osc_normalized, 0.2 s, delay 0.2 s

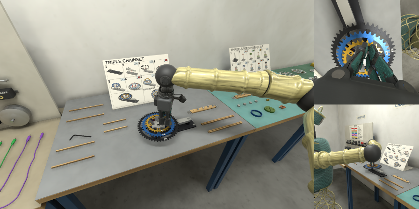R 617 -4 936, 0 -1 -100, -98 20 0, 8. Base. Camera 137 5 1384, 81 5 -59, 6 -100 0

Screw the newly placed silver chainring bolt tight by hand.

[0.019, -0.024, 0.000, 0.006, 0.007, -0.630, 1.00, 0.000, 0.000, 0.000]
